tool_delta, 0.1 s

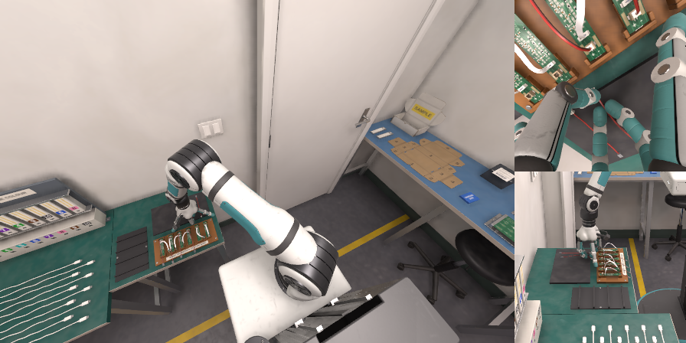R -348 908 421, -2 100 2, -42 -3 91, 11, tips 0 -13 145, 101 -33 139, 9 11 145, -8 11 145, -105 -34 136. Base. Camera 1731, 0 77 63, 100 0 0

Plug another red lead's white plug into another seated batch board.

R500502495500500500499t500500500i503499497m500500500r500500499l501500500
